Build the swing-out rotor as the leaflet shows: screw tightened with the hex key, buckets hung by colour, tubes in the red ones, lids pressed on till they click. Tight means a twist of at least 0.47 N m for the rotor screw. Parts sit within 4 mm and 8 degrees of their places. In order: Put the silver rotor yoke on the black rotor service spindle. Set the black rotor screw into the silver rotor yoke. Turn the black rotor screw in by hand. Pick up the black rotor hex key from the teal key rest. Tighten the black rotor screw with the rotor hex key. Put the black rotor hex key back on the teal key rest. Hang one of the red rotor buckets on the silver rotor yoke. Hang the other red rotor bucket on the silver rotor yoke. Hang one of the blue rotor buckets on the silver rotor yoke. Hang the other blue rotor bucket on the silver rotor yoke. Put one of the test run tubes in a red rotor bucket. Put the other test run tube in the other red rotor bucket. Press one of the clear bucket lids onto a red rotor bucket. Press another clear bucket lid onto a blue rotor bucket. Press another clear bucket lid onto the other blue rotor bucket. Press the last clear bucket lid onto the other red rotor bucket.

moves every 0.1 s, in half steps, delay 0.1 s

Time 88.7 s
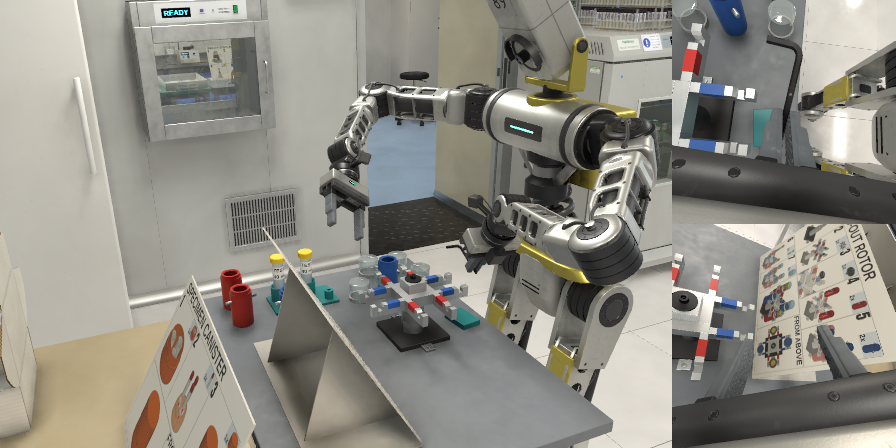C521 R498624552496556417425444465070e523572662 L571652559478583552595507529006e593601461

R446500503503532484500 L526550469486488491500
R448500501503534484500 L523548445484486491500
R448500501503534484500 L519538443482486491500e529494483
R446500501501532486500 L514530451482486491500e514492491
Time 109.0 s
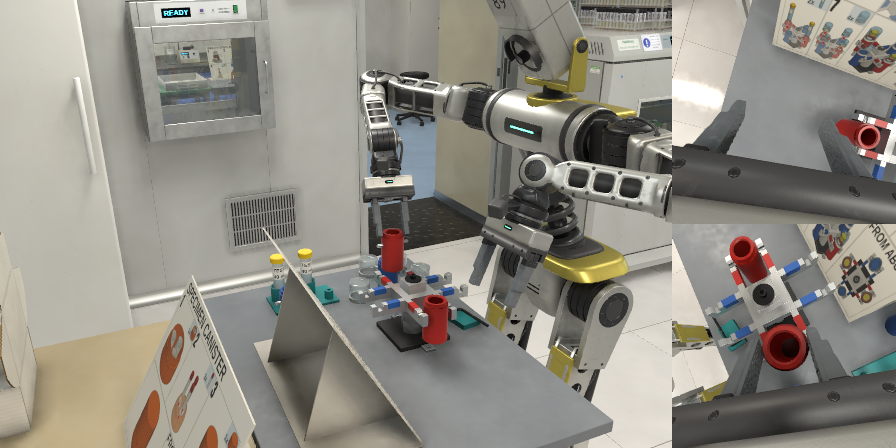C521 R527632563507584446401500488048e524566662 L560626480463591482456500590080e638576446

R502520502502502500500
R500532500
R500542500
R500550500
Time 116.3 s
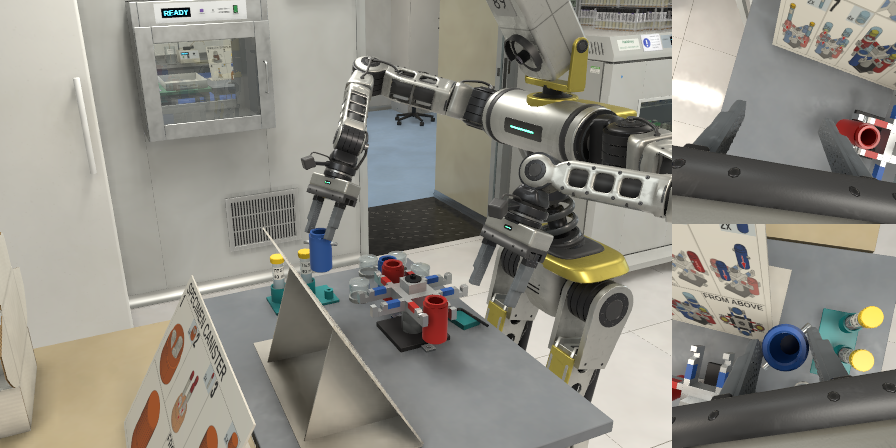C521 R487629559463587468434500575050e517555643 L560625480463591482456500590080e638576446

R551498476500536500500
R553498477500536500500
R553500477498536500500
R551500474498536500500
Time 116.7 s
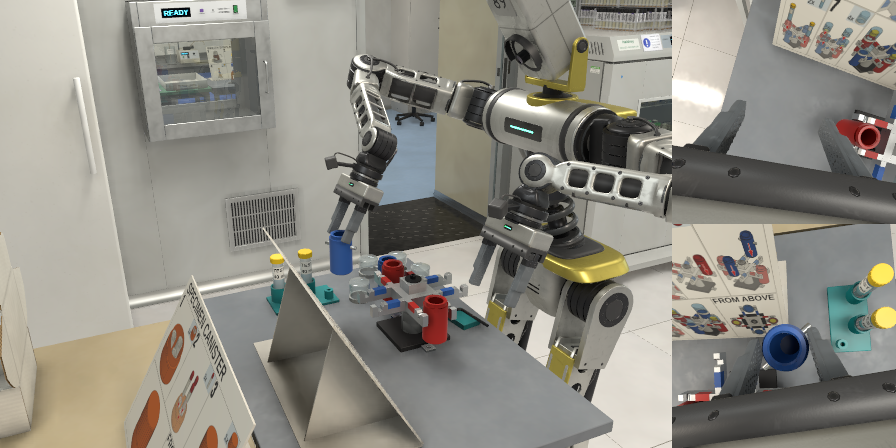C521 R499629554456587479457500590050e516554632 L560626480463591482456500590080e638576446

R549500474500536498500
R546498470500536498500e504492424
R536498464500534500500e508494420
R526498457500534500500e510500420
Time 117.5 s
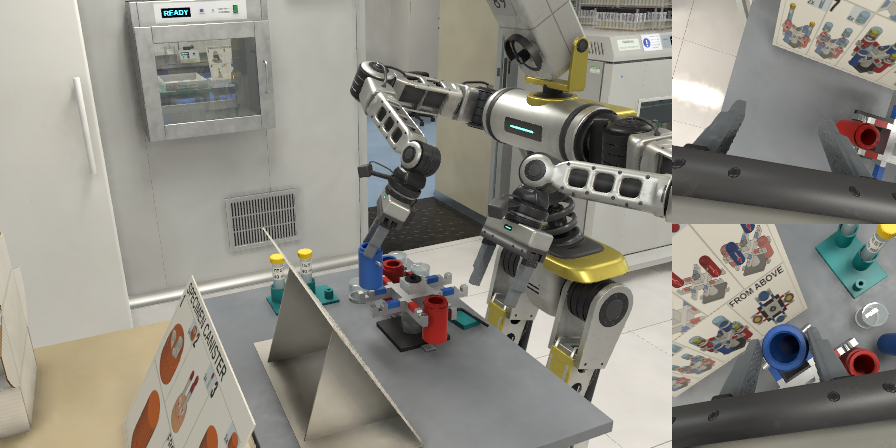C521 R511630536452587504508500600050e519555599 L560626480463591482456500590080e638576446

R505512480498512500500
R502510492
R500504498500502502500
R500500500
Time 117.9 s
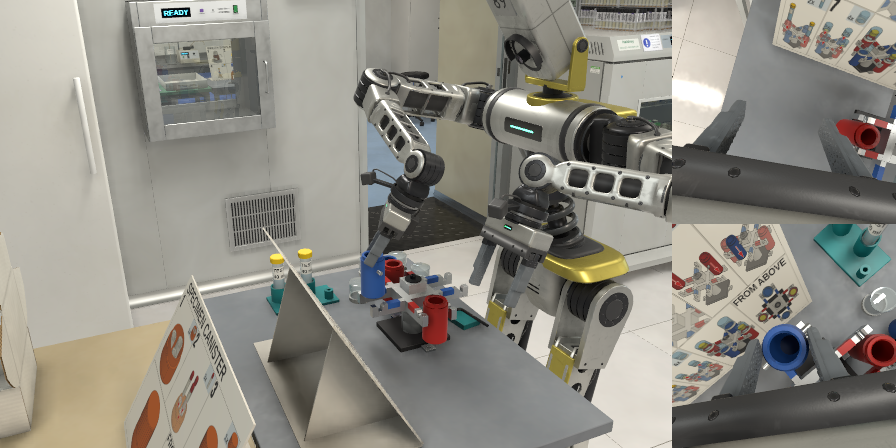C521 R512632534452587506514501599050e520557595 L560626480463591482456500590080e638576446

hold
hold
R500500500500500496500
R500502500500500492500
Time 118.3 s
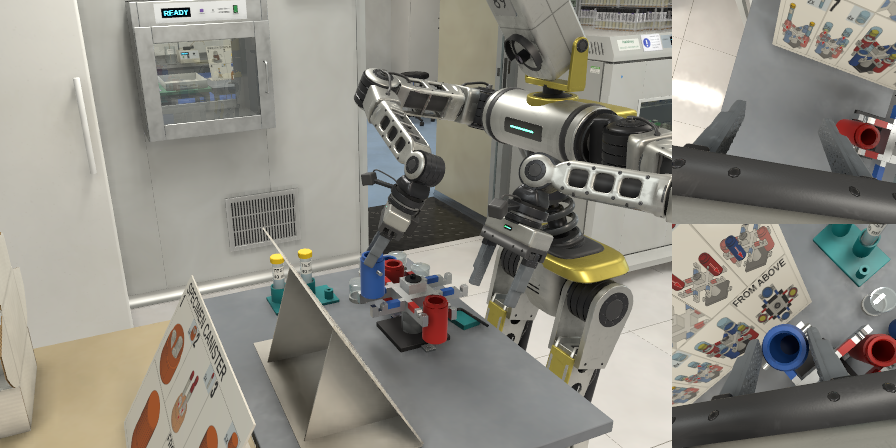C521 R512632534453588507514500599050e520557595 L560626480463591482456500590080e638576446

R500504500498500492500
R500506500498500494500
R500510500500500496500
R500518500
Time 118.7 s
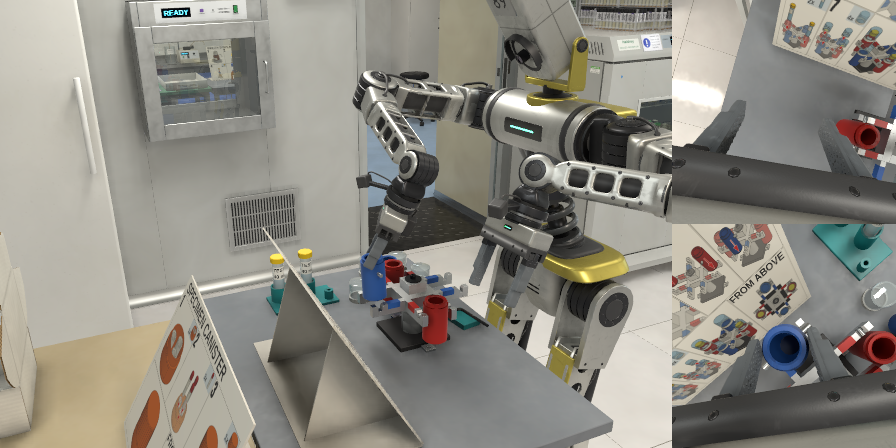C521 R512634534457590506514500599050e519559596 L560626480463591482456500590080e638576446

R500530500
R502542500
R500550500
R500556500
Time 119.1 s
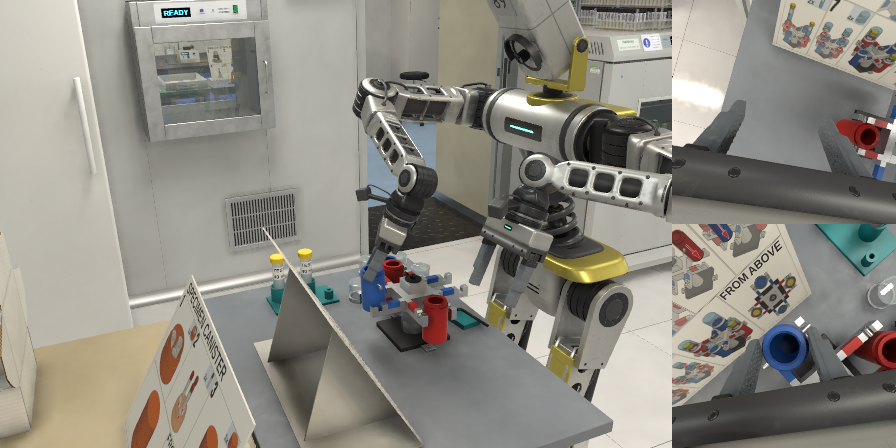C521 R512643534457590506514500599050e519564594 L560626480463591482456500590080e638576446

R502548500
R502534500
R500522500
R502514500500500498514
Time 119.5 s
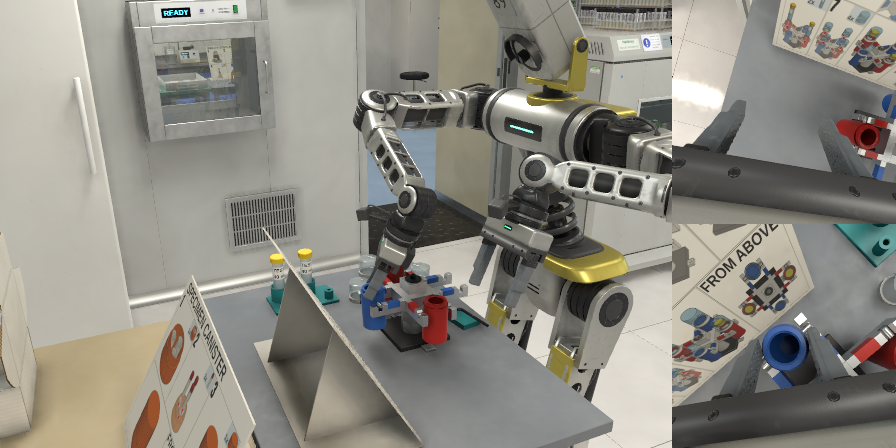C521 R511651534457590506515500599050e519569593 L560625480463591482456500590080e638576446

R502508500
R498504500500498500500
hold
hold
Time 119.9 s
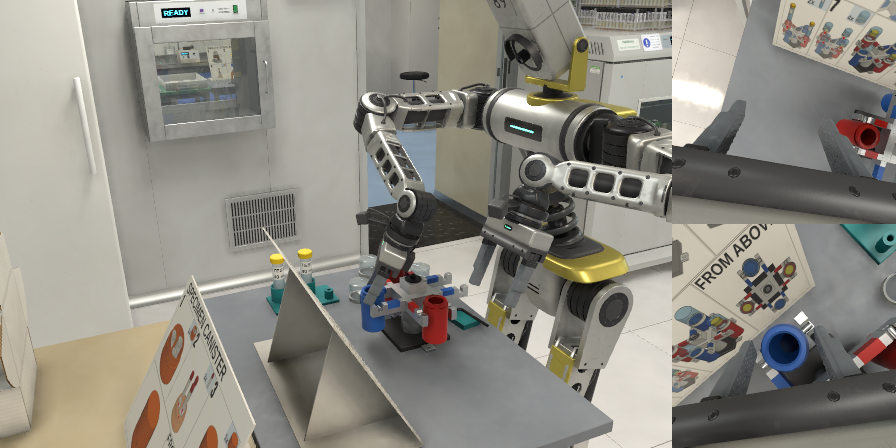C521 R511652534457590506514500599064e519570593 L560626480463591482456500590080e638576446

hold
hold
hold
hold
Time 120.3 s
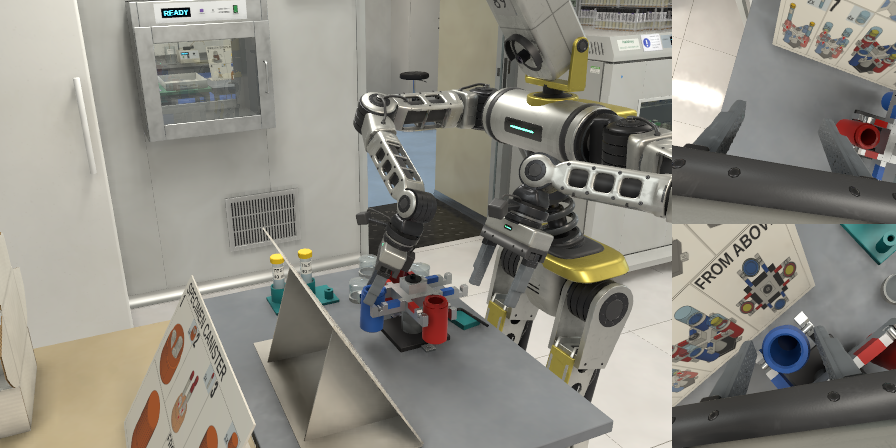C521 R511652534457590506514500599064e519570593 L560626480463591482456500590080e638576446

hold
hold
hold
hold
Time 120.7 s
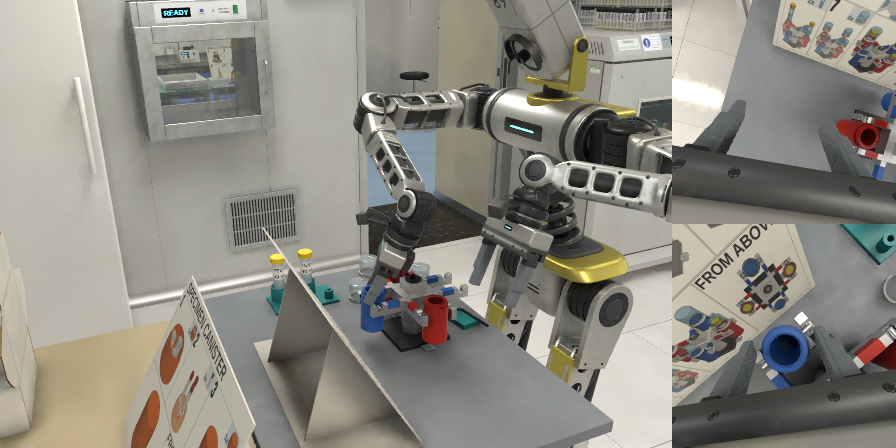C521 R511652534457590506514500599064e519570593 L560626480463591482456500590080e638576446

hold
hold
hold
R502490500
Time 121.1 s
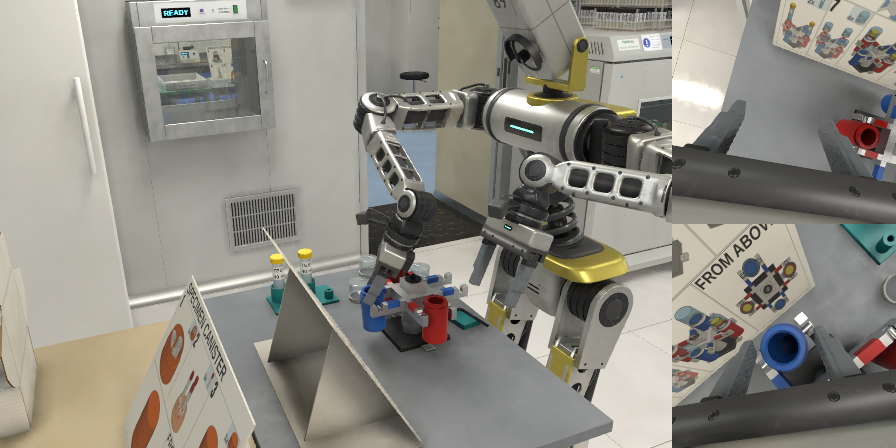C521 R511652534457590506514500599064e519570593 L560626480463591482456500590080e638576446

R502480502
R498470506500496500500e497474512
R497464512500492500506e495468520
R495464522500484498500e490468536
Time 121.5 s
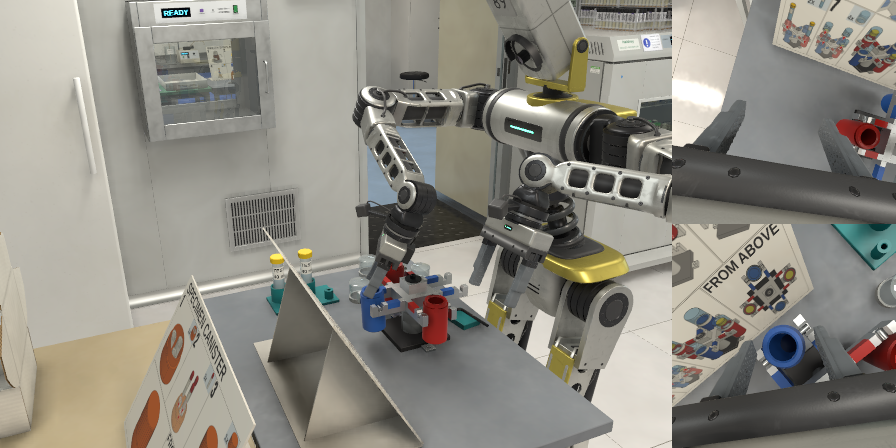C521 R511646535457590504511500599070e518565595 L560626480463591482456500590080e638576446

R492472532502474498500
R490480540502468498500
R490482546502468498500
R488486547502466498500
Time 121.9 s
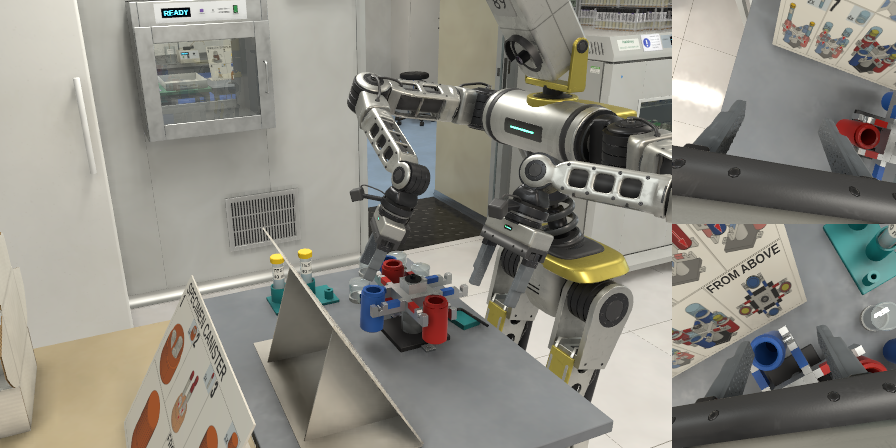C521 R509641543458591496489499599070e515560608 L560626480463591482456500590080e638577446

R490492548502466498500
R490496548500466498500
R490498546500466498500
R490498548502466498500
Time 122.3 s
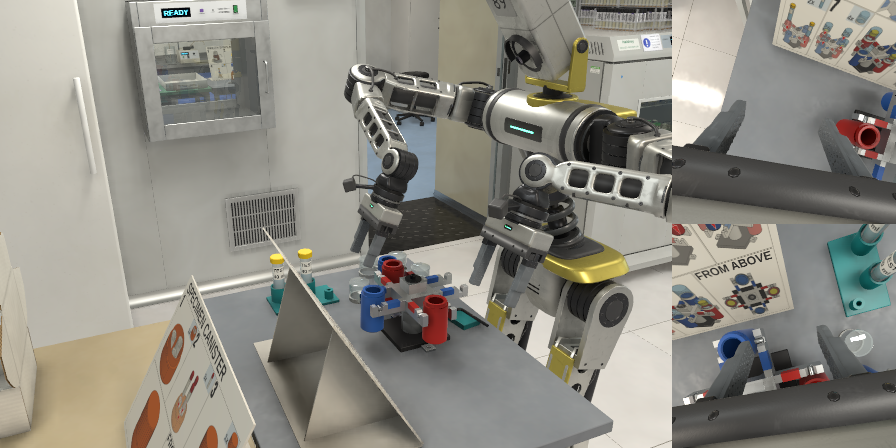C521 R507639554462591486463499593070e514558625 L560626480463591482456500590080e638577446

R490500548502464498500e509490571
R492502550502464496500
R492504548502466496500
R492510546500466498500e514518573
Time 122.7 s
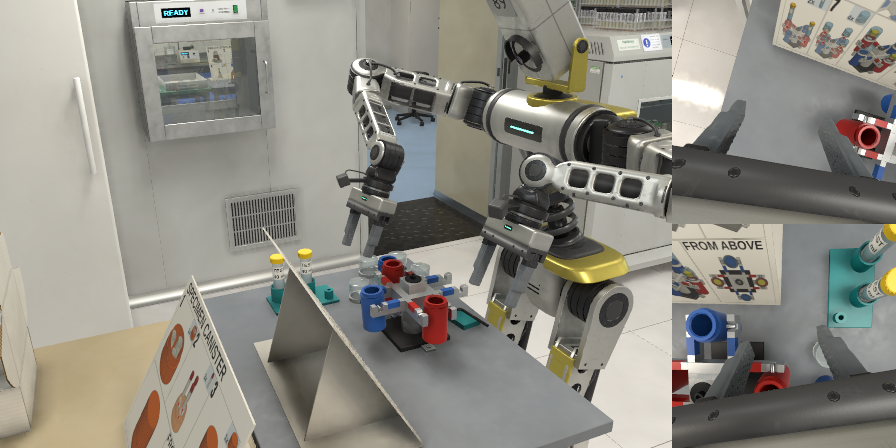C521 R505640565469592477439499579070e517557641 L560626480463591482456500590080e638577446

R492516546500466498500e516532575
R492522546502466498500e519538571
R492524544502466498500e521536563
R492524540502468498500
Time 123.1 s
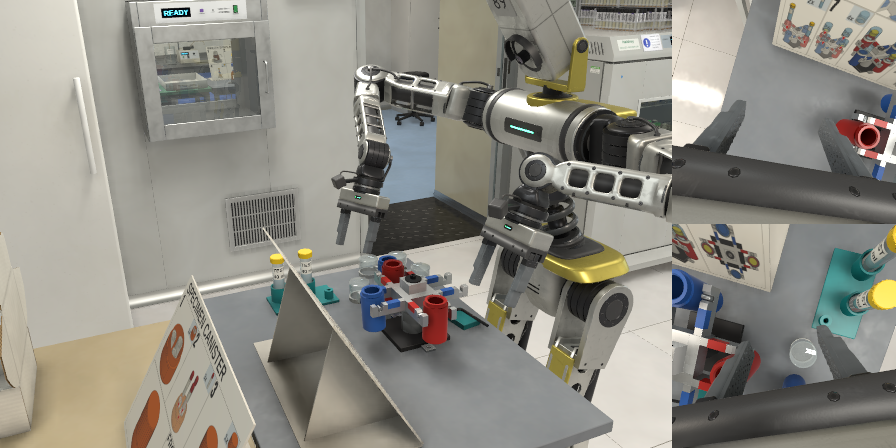C521 R504644575477593471420500561070e521564657 L560626480463591482456500590080e638576446

R494522536500470500500e520522541
R497516526500478500500e516522533
R497510516502488500500e509516518
R498504508502494500500
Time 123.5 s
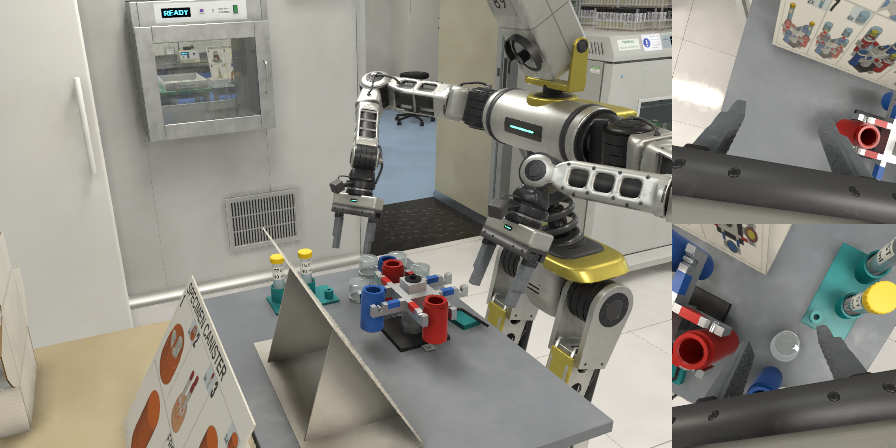C521 R503648581483593468411500547070e524569664 L560626480463591482456500590080e638577446

hold
hold
hold
hold
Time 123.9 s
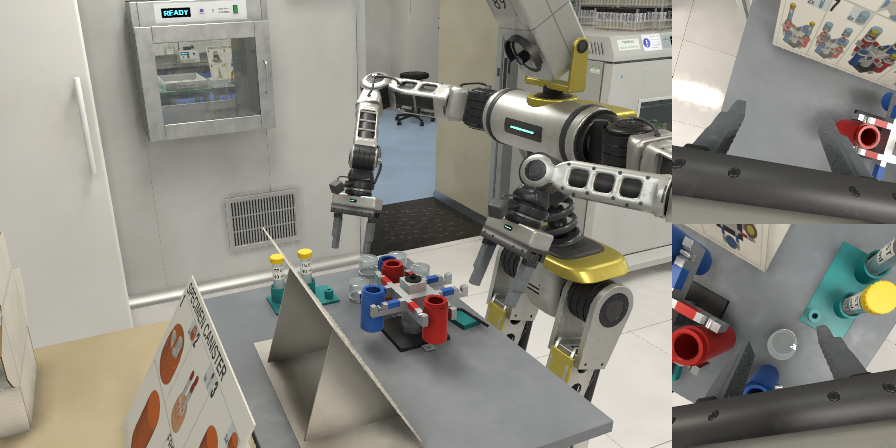C521 R503648581483593468411499546070e525569664 L560626480463591482456500590080e638577446

hold
hold
hold
B493500500
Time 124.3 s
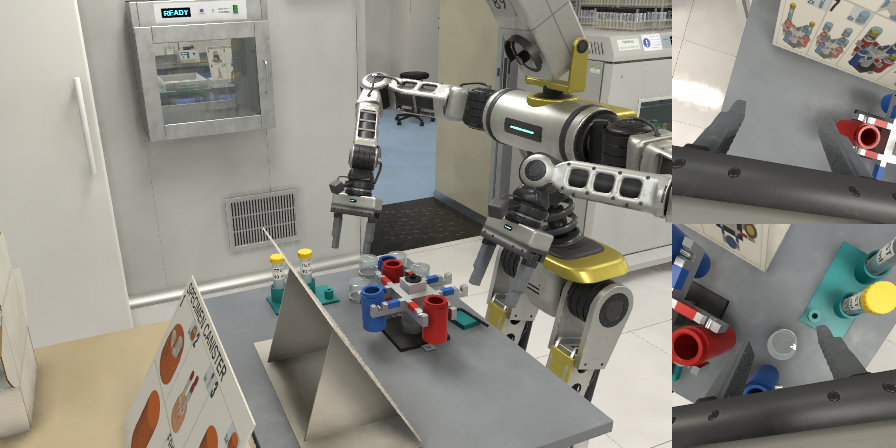C521 R503648581483593468411499546070e525569664 L560626480463591482456500590080e638577446

B478500500
L504498502500500502500 B463500500
B455500500
B456500500
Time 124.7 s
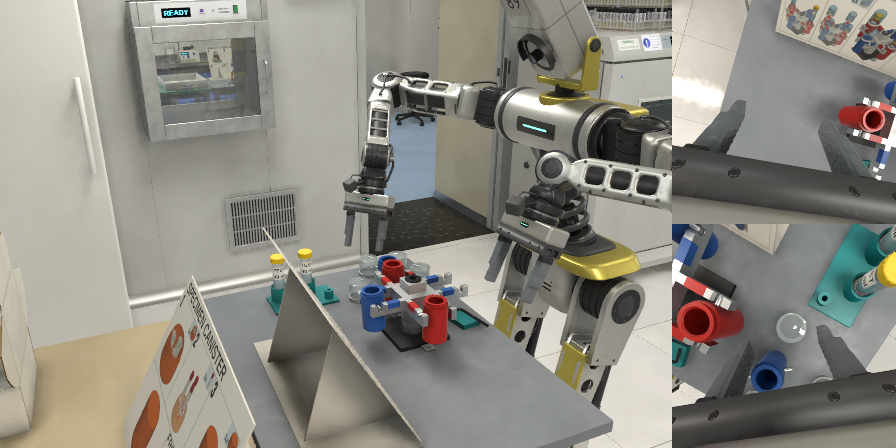C521 R516648586483593468411499546070e537569669 L573625486462591482456499590080e652577452

B464500500
B480500500
hold
R496504498500500498500
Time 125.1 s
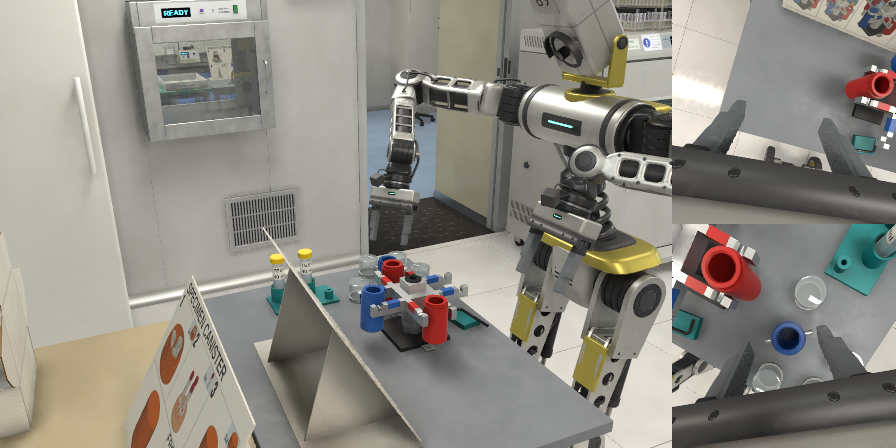C521 R526648591483593468411499546070e547569673 L583625490462590482456499590080e661577456

hold
R502498500
hold
hold
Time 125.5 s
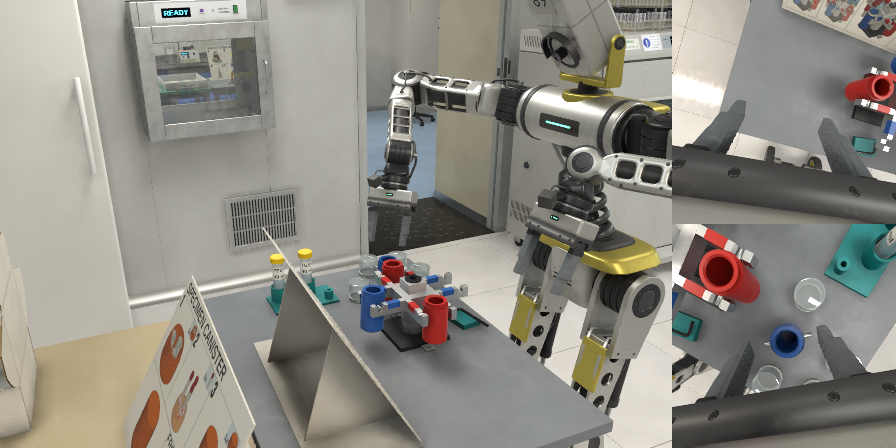C521 R525648590483593468411500546070e546569673 L582625489462591482456499590080e661577456

hold
hold
hold
hold
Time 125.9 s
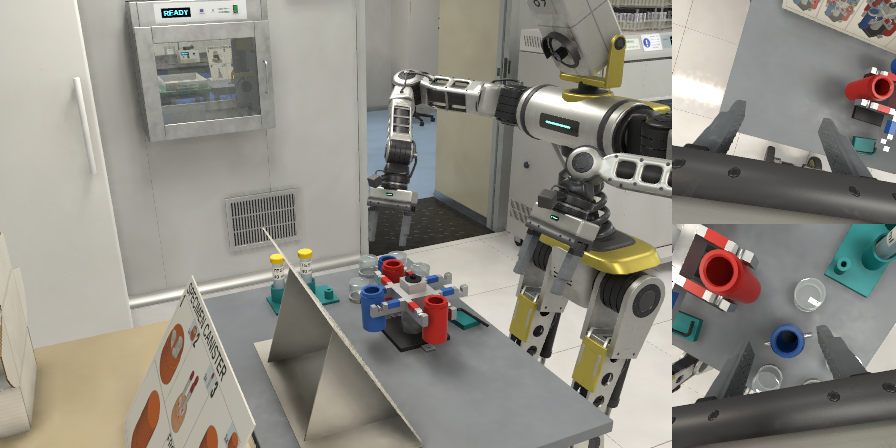C521 R525648590483593468411500546070e547569673 L582626489462591482456499590080e661577456

hold
hold
hold
hold
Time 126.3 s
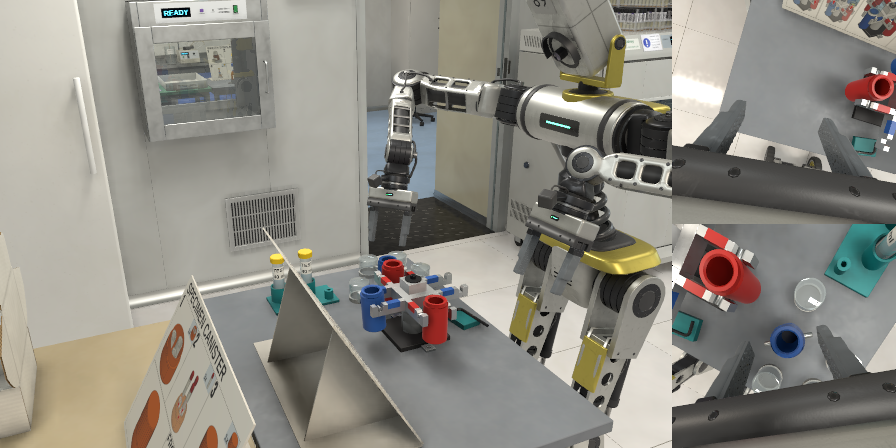C521 R525648590483593468411500546070e547569673 L582626489462591482456499590080e661577456

hold
hold
hold
hold
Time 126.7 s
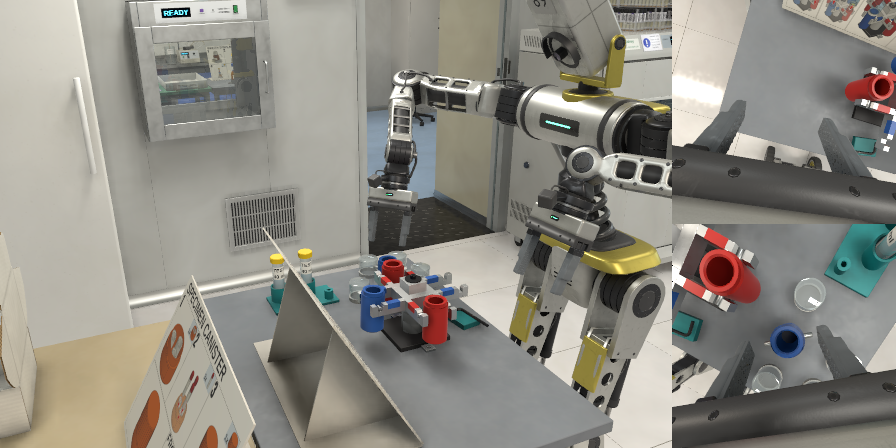C521 R525648590483593468411500546070e547569673 L582626489462591482456499590080e661577456

hold
R500508500
R500518500500498500500
R502534500
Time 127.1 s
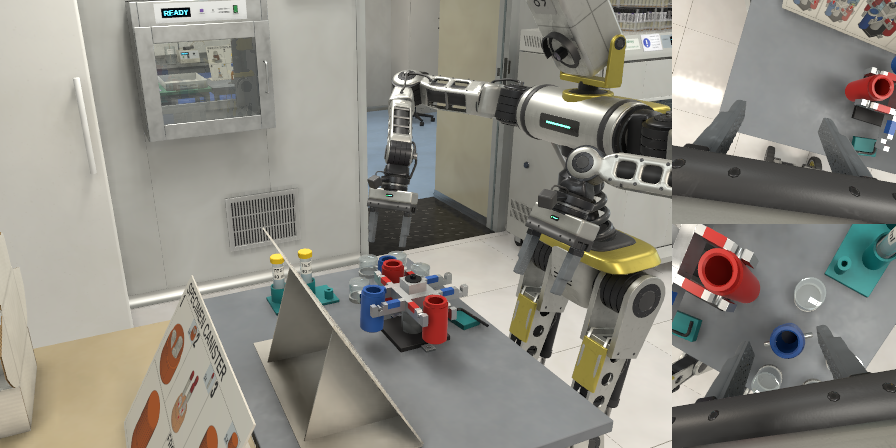C521 R525650590484593468411500545070e546569673 L582626489462591482456499590080e661577456

R502546500500498500500
R500546500
R500540500
R500528500
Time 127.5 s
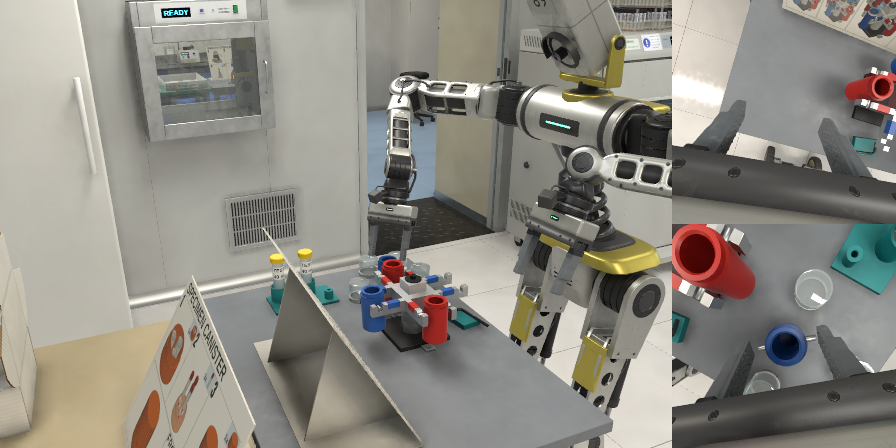C521 R525659590484593468410500544070e545574670 L582626489462591482456499590080e661577456

R500516500
R500506500
R500502500
hold
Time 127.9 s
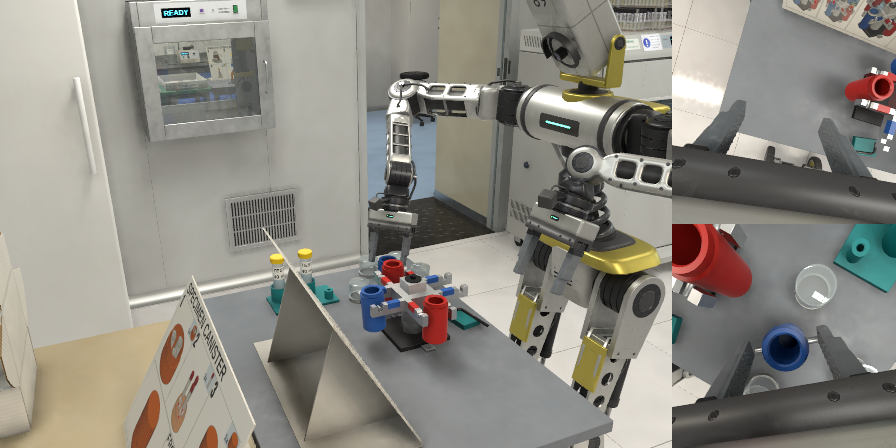C521 R525662590484593468410500544070e544575670 L582626489462591482456499590080e661577456

R500500500500500500460
R500500500500500500460
R500500500500500500460
R498500500500500500490
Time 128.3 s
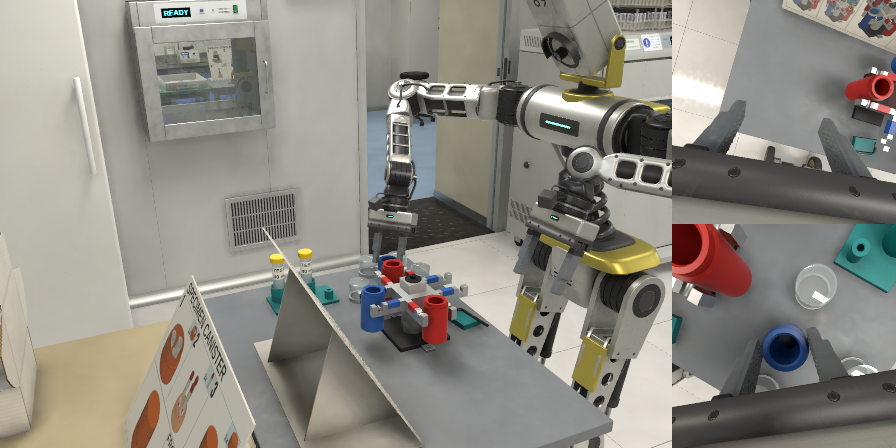C521 R525662590484593468410500544050e544575670 L582626489462591482456499590080e661577456

R500500500500500500490
R500500500500500500490
hold
hold
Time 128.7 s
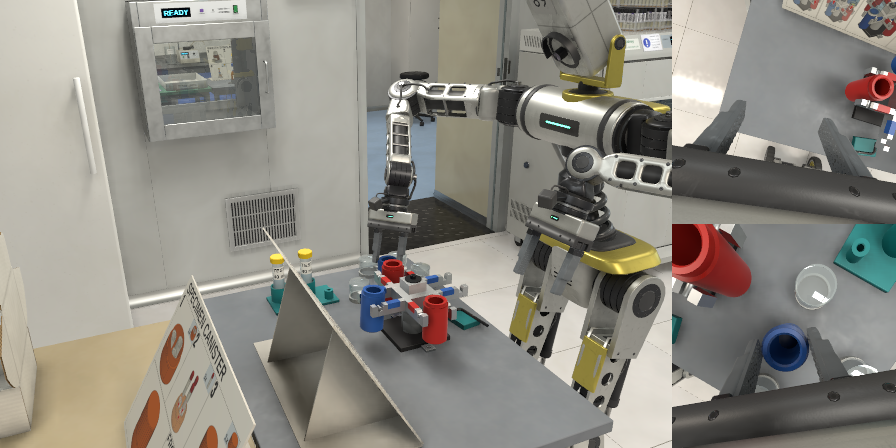C521 R525662590484593468410500544050e544575670 L582626489462591482456499590080e661577456

hold
hold
hold
R500492500
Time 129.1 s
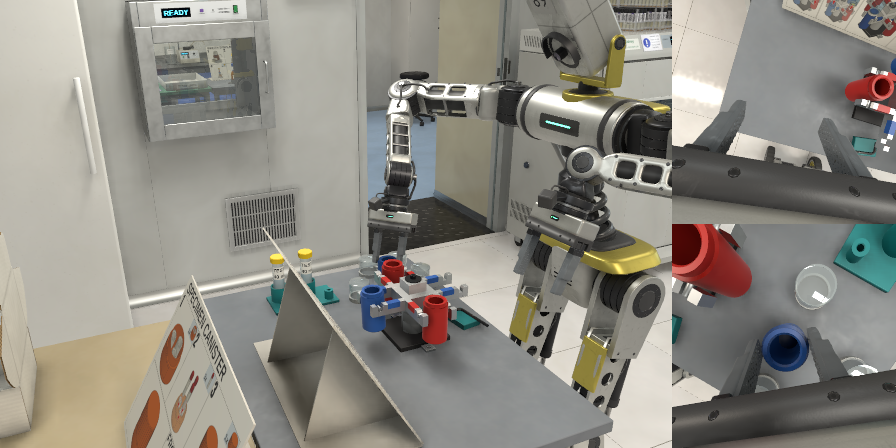C521 R525662590484593468410500544050e544575670 L582626489462591482456499590080e661577456

R504482498500502500500
R514462497500506500500e504480504
R526448495500510500500
R543434490500518500500
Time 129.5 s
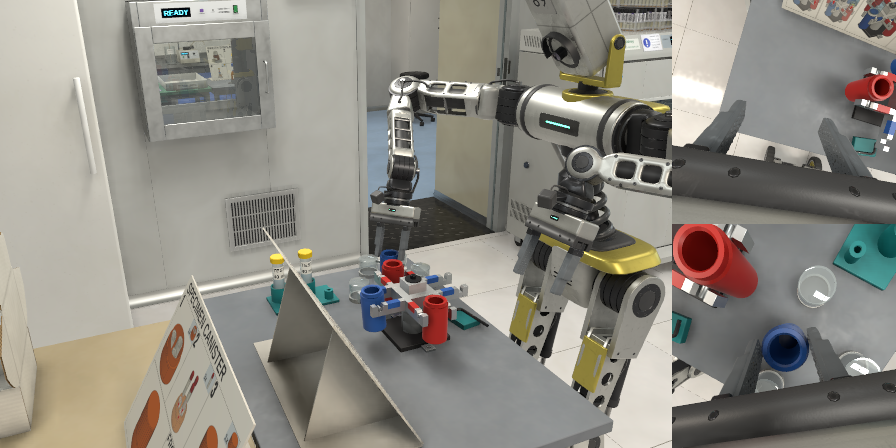C521 R528654590483593469412500548050e545571671 L582625489462591482456499590080e661576456

R557428487500524500500
R565426487500526500500
R567428485500526500500
R563436475500526500500e480464457
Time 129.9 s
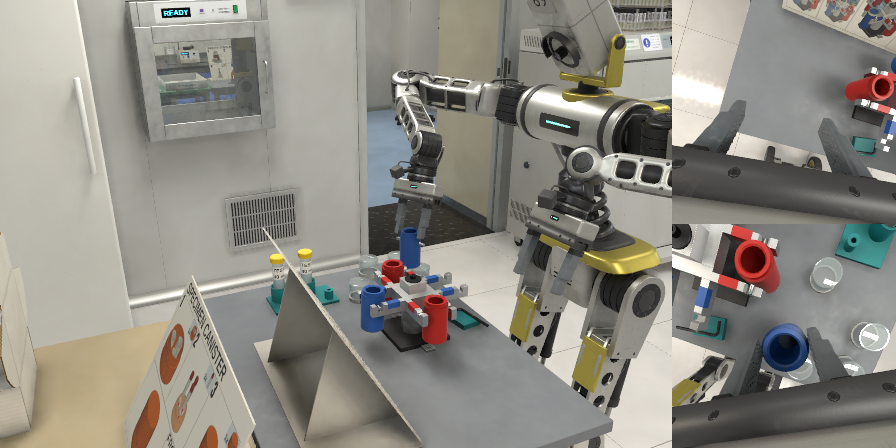C521 R542638587477593473423500564050e545567670 L582626489462591482456500590080e661576456

R558446463500526500500e471460433
R559462449500526500500e467464400
R563478439500528500500
R555490433500528500500
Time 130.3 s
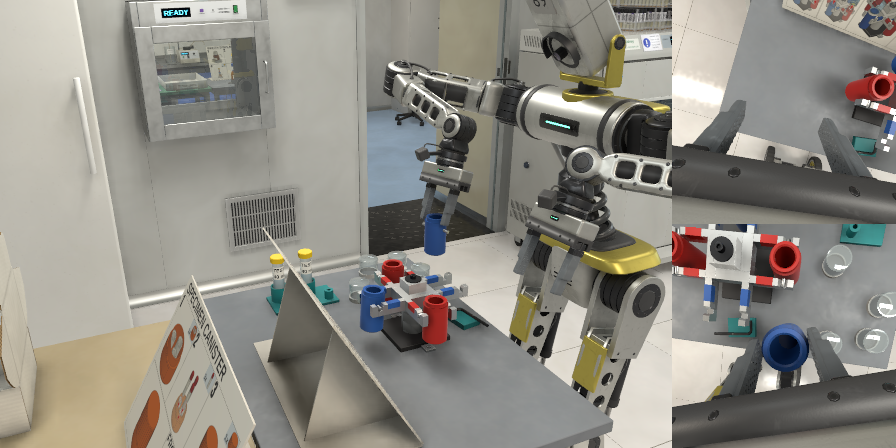C521 R555630576471593478438499579050e538559649 L582626489462591482456500590080e661577456

R540496428498526498500
R514500421498526498500
R492502418498526500500e505498408
R483506429500522500500
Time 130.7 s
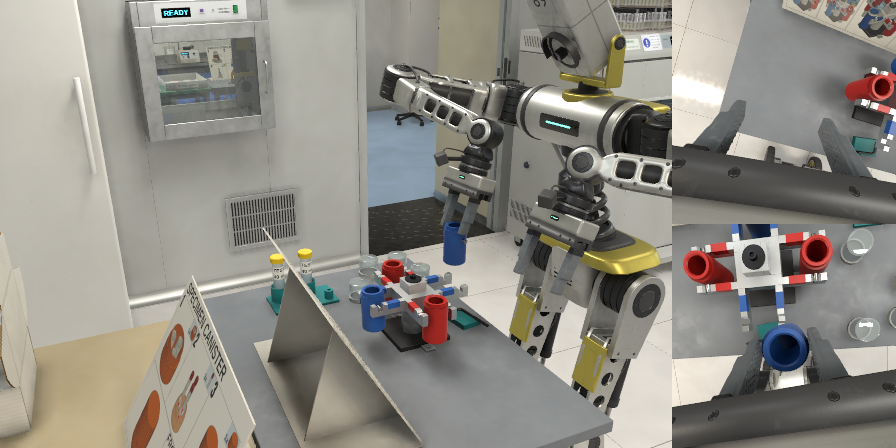C521 R559630559468593484455500590050e536559624 L582625489462591482456500590080e661577456

R483508445500516500500
R490510467498508500500
R495510488
R498506498
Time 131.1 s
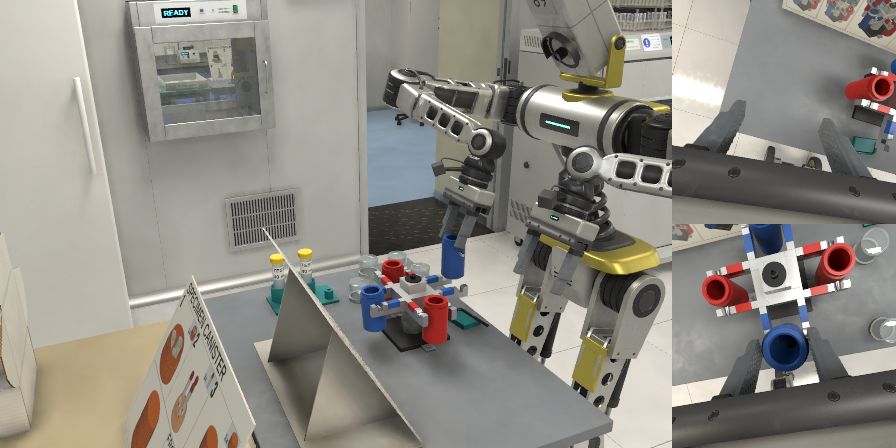C521 R556632551467593486462500593050e537561617 L582626489462591482456500590080e661577456

hold
hold
R500498500
hold
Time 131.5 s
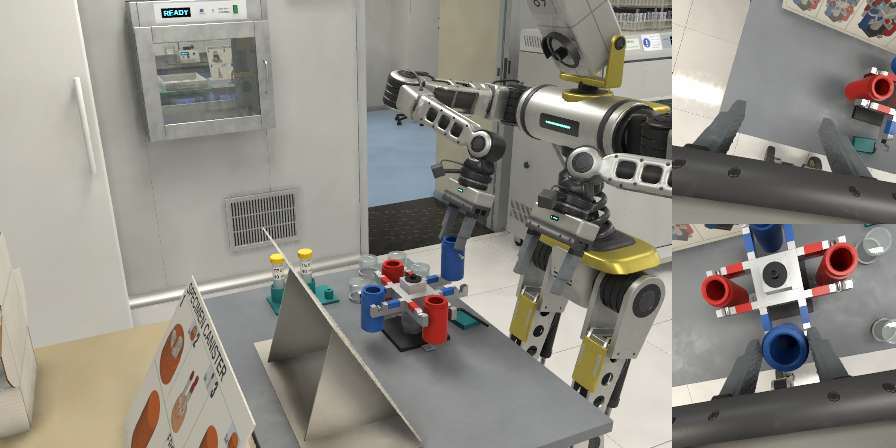C521 R556632551467593486462500593050e537561617 L582626489462591482456499590080e661577456

hold
hold
hold
hold
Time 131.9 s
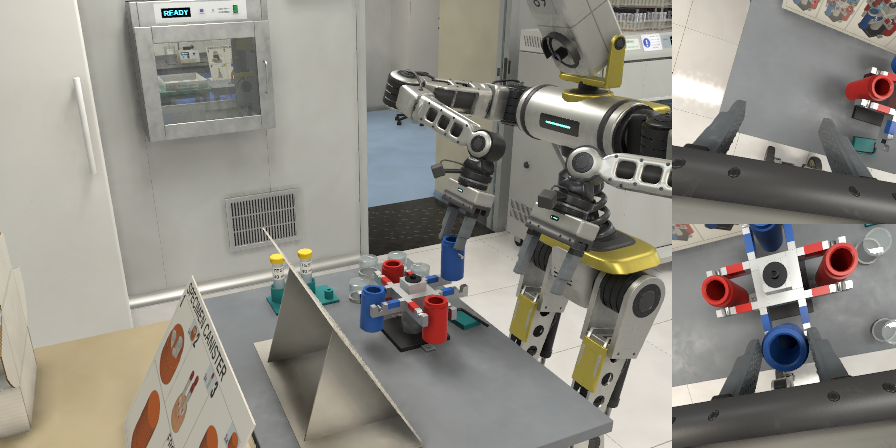C521 R556632551467593486462500593050e537561617 L582626489462591482456499590080e661577456

R500500500500502500500
R500504500
R500512498502502500500
R502518498
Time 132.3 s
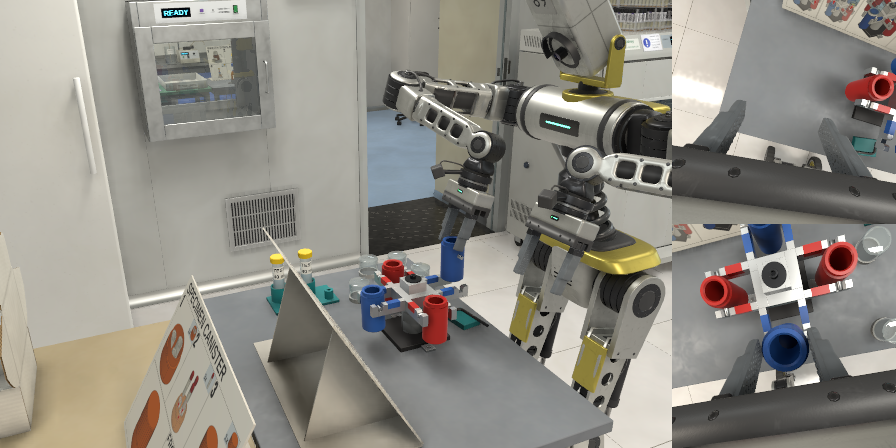C521 R556634550467594487464500593050e537562616 L582626489462591482456500590080e661577456

R502530500
R500542500
R500552500
R500554500
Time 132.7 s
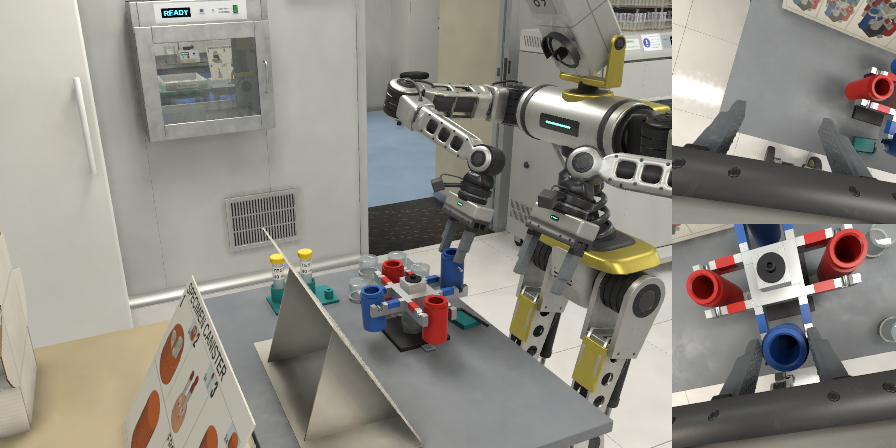C521 R556643550467594488464499593050e537568614 L582626489462591482456499590080e661577456

R502548500
R500538502
R500524502
R502514500500500500514
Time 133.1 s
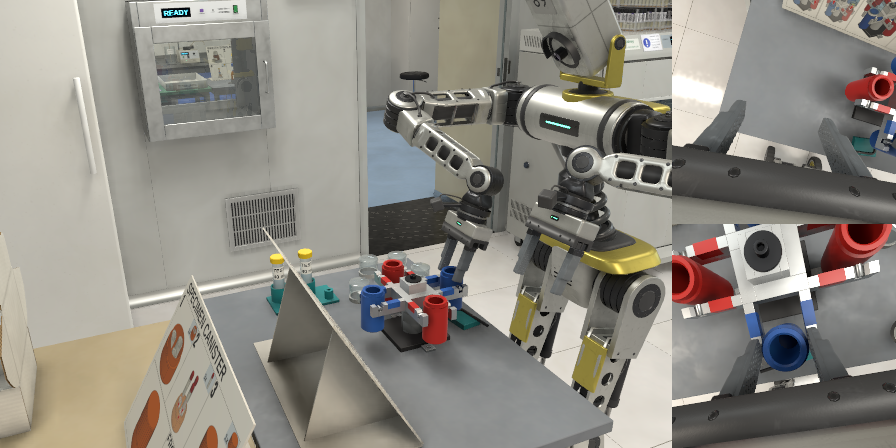C521 R556652550467593487464500593050e537573613 L582626489462591482456499590080e661577456

R502506500
R500504500
hold
hold
